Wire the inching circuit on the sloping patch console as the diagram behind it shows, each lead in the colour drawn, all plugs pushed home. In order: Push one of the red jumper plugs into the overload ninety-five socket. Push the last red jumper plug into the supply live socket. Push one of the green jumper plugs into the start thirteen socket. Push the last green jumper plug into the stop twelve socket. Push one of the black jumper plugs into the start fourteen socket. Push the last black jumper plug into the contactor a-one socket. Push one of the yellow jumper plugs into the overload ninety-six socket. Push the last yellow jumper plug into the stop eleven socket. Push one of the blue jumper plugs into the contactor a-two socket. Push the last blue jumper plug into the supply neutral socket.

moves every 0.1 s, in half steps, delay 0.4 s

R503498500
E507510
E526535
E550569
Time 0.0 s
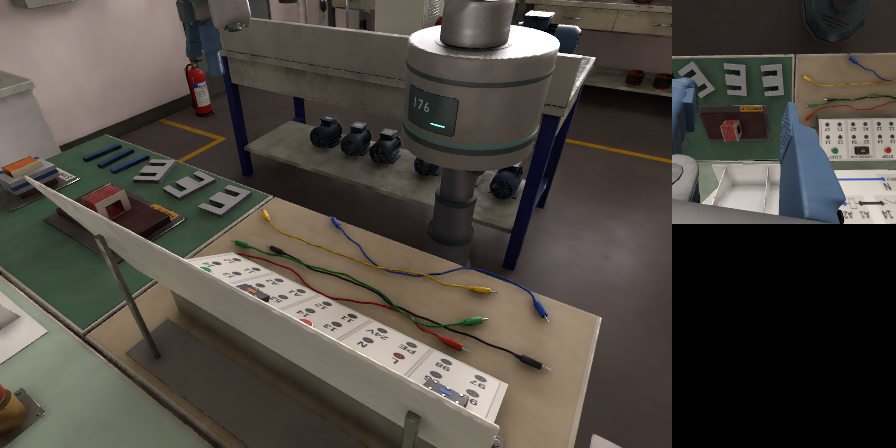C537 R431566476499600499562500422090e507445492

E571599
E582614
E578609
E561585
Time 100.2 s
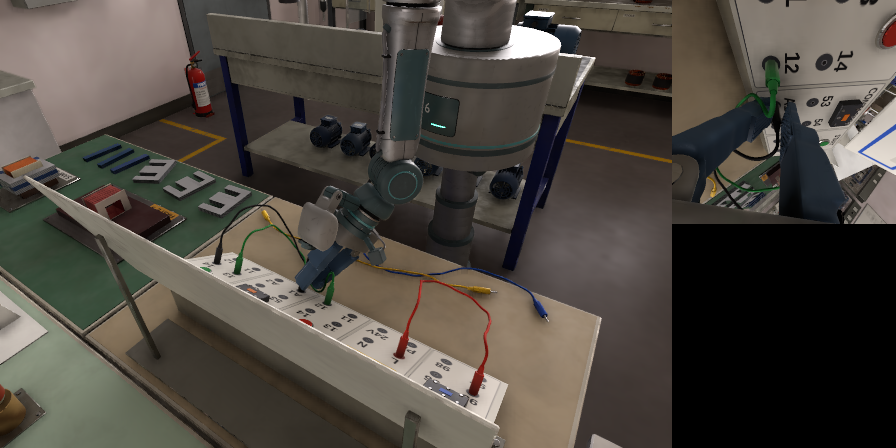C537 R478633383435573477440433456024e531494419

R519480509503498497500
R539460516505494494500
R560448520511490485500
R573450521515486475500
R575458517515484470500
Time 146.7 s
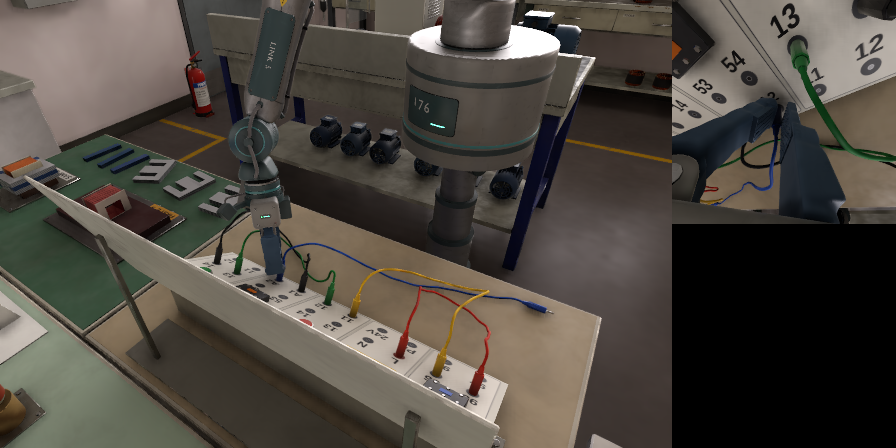C537 R465636394505596471483529594010e500492444

R502494502500502500500
R503478508498508500500
R505458514496516498500
R511450517496526498500
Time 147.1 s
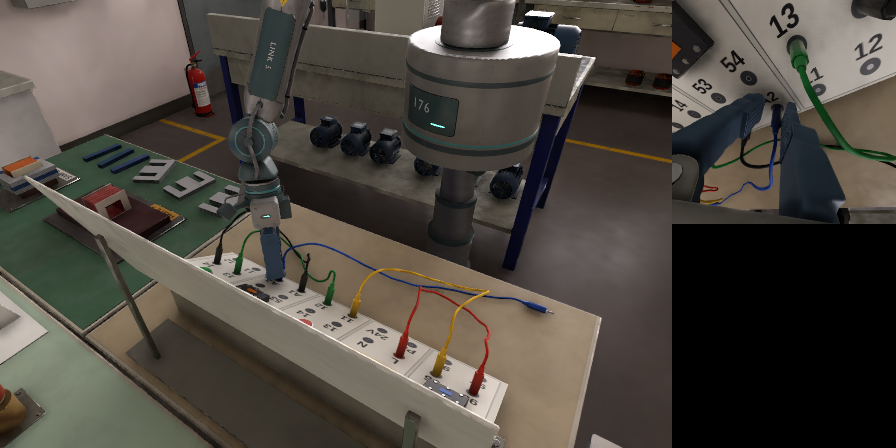C537 R465636394505596471483529594025e500493444

R520454514496534498500
R530460511498538498500
R541460508500536502500
R562460507508522513500
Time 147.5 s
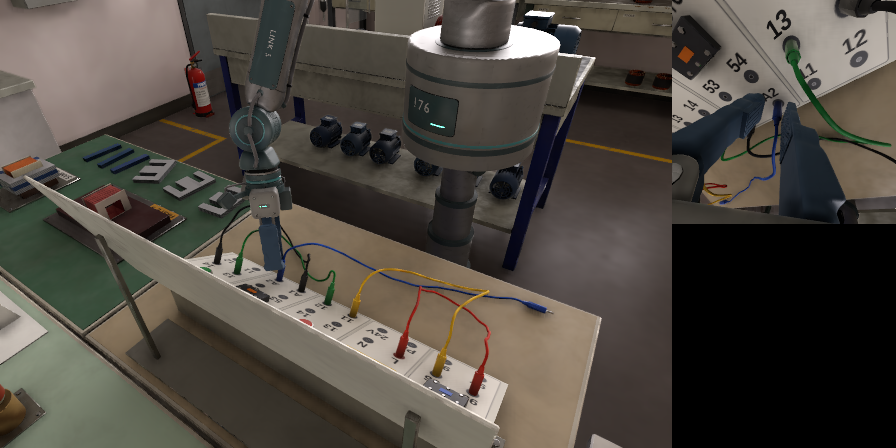C537 R465630396504595469491531595025e500488446

R578462507518506520500
R587470505522490525500
R585480501522482527500
R586488500521478528500
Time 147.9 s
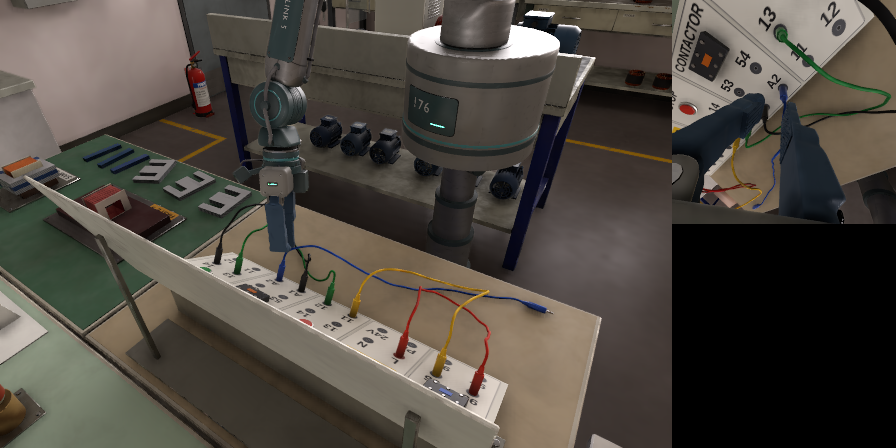C537 R472622398495595469515532594025e506477446

R587492500519482527500
R589494499517498524500
R582494498513514519500
R552496501507514512500
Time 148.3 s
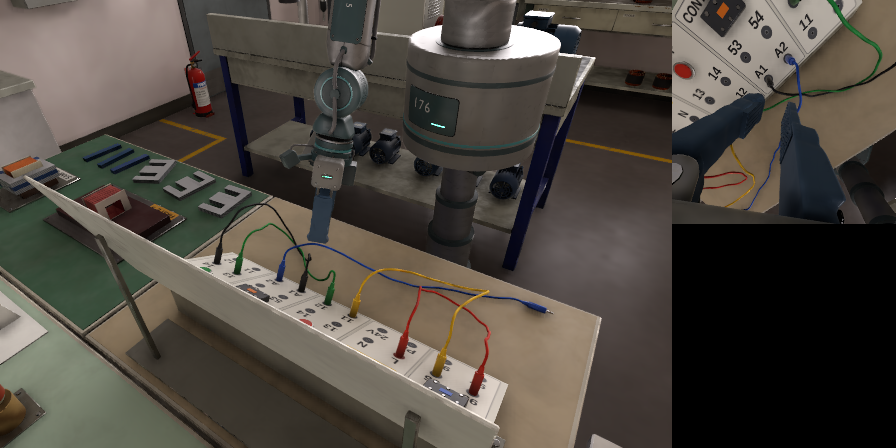C537 R491616397476596483501518598025e526465436

hold
hold
hold
R520498500500516502500
